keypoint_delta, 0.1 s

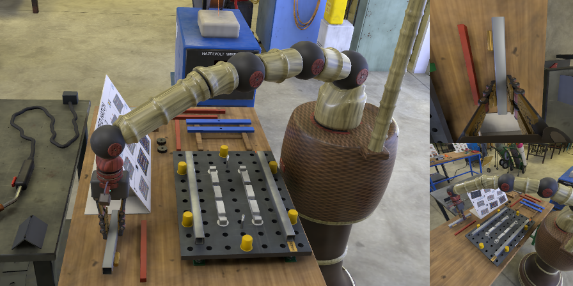R -212 883 971, 0 100 1, -100 0 -7, 24. Base. Camera 933, 4 52 85, 100 -7 0

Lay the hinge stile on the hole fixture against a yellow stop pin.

R510468501477500500526500498 B500500500
